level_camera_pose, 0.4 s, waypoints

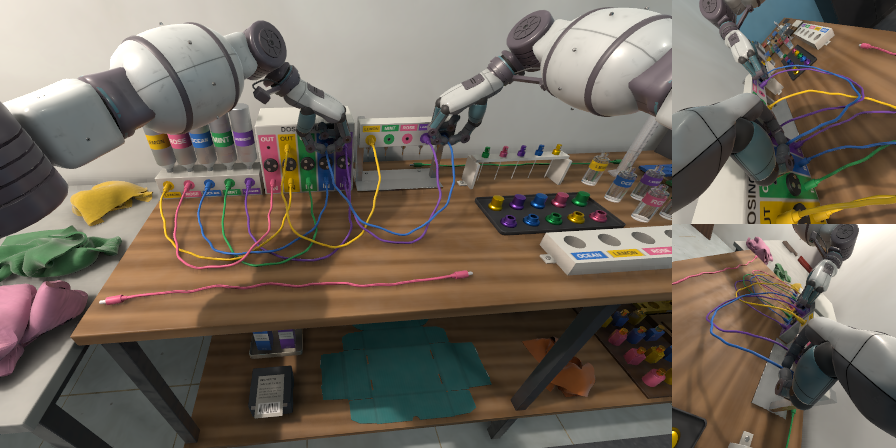R 272 308 718, -6 99 16, -100 -5 -5, 0, tips 26 49 133, 28 70 136, 9 54 86. L -25 318 692, 2 98 18, -99 5 -13, 0, tips 27 -48 134, 28 -69 136, 9 -54 85. Base. Head -5 38. Camera 1248, 0 61 79, 100 0 0
R568577430494599516400495495000t500500500i500500500m500500500 L494579423502598518401505487000t500500500i500500500m500500500 B500500500 E500500

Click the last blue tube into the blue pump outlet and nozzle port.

R568577429494599516400495496002t498493500i499505499m500500505 L494580422502598517401505486001t498507500i499494499m500500507 B501500500
